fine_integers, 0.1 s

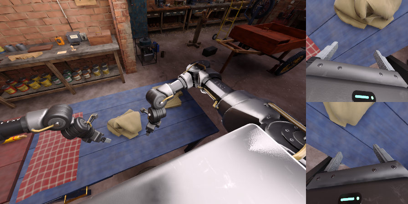R 400 -123 912, 13 12 -98, 71 -70 1, 94. L 445 182 933, 14 -15 -98, -73 -68 0, 110. Base. Camera 121 -28 1547, 58 -23 -78, -37 -93 0
39967,-12257,91244,-28302,-11869,-2565,9364,44461,18237,93251,27974,-12102,2809,11000,0,0,0

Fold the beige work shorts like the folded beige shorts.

41368,-11155,89981,-27458,-13938,-2215,8899,44470,18274,93242,27973,-12099,2805,11000,7,0,2
